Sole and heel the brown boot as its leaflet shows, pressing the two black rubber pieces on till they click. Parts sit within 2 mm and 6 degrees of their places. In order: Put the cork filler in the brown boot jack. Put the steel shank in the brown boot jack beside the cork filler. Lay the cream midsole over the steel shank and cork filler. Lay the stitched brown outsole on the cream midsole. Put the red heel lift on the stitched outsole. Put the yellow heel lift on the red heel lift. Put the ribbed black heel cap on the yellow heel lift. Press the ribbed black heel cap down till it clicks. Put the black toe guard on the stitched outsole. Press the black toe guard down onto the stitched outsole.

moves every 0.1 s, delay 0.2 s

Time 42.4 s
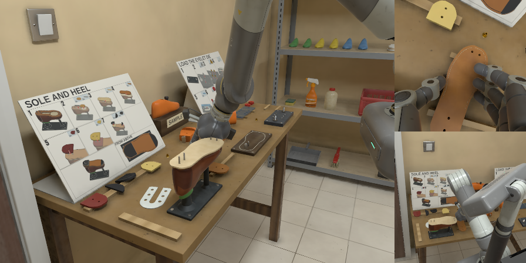C521 R498607480461589523518483597050t500461676i530533677m500534678r470539678e544461416

R499484502499502500500
R500484503499504500500
R499487504499505500500i500499500m500498500r500489498
R498490503499506499500
R499490503499506499500
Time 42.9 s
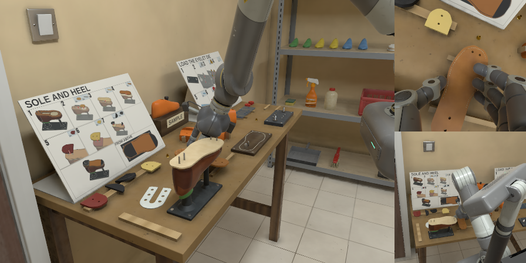C521 R498601481462589524522483596047t500462676i530532677m500533678r470540679e548457418

R500490504499506499500
R500491503499506499500e516489521
R498490505500505500500e513491513
R497489505500505501500e502497492
R498489503499506500500
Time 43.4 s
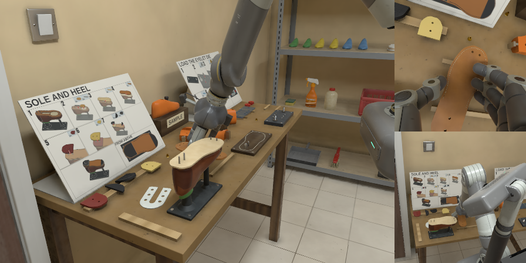C521 R497596484466590527533484593045t500462676i530531677m500531678r470540679e556450426

R498486504499509499500
R498482506500512499500e489507459
R498480507500513500500e492507463
R497480508500513500500e492509466
R496479505499515500500e492511465
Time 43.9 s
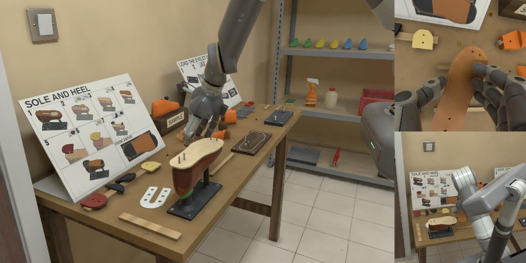C521 R496588486471590531548485587045t500462676i530531677m500531678r470540679e554451413

R496477501499519499500e489517457
R496475497500523499500
R495476488500526499500
R494479479500528499500e490534449
R494484470500529499500e494534453
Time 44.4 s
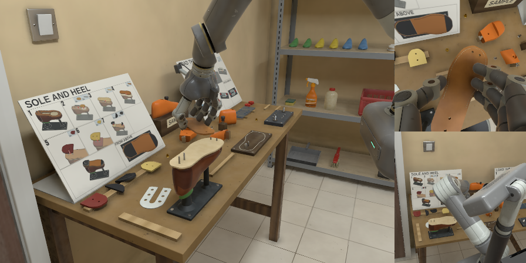C521 R494574486486591538578487561045t500462676i530531677m500531678r470540679e548462385

R496489464500529499500
R497493460501528499500
R497495458502527498500
R499496458502526498500
R501496460502524498500
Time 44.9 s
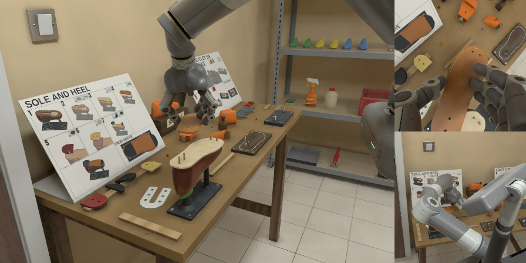C521 R493567467508590542598486512045t500462676i530531677m500531678r470540679e547481362

R503497468501518497500
R504499478500512498500
R503501489499506499500
R502501496499502499500
hold
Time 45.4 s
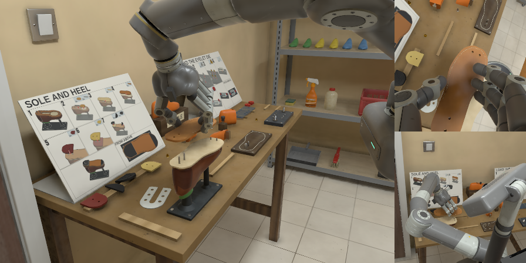C521 R495565452522589540597484483045t500462676i530531677m500531678r470540679e548489355

hold
hold
hold
R502502493500500499500
R504503484
R506504475500500498500
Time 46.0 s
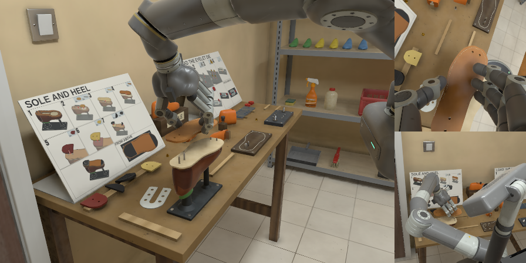C521 R495565451523589540597483482045t500462676i530531677m500531678r470540679e548489354

R507505472
R506506477499500498500
R504506484
R502505493
R501502498500500499500
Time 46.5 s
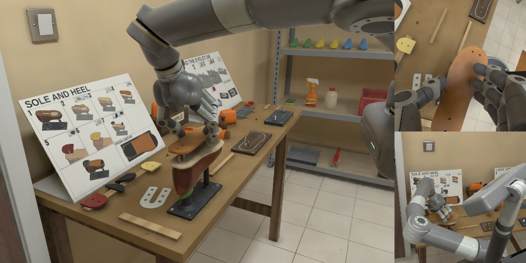C521 R498568439525588539596480482045t500462676i530531677m500531678r470540679e554490347

hold
hold
hold
R500501500
R500503500
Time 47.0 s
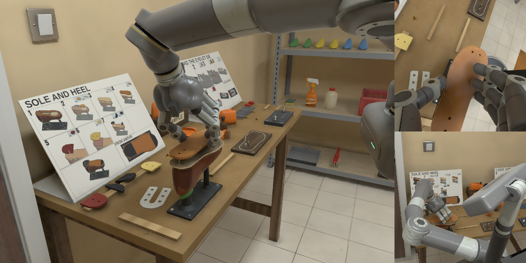C521 R499569438526588539596479482045t500462676i530531677m500531678r470540679e554491347

R500504501
R500506501
R500508500
R500509500
R500508500
